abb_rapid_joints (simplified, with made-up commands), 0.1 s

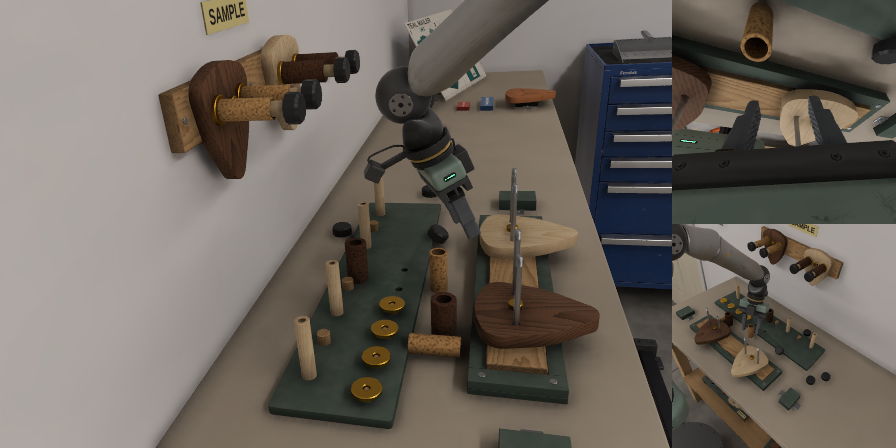R joints -4 30 -6 102 -6 70 -22, 474 -40 101, -36 -14 -92, 40 -92 -1, 49. Torso joints 533. Base. Camera 430 763 482, 27 -87 -42, -96 -26 -9
MoveAbsJ [-3.7,29.5,-6.0,101.8,-6.5,70.1,-22.5], v10, fine, tool0;
g_MoveTo 49.4;
Set_torso [532.7];
Set_base [0.0,0.0,0.0];

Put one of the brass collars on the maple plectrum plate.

MoveAbsJ [-7.9,32.3,-3.0,97.4,-9.8,70.0,-25.1], v400, fine, tool0;
Set_base [0.0,-0.2,0.0];
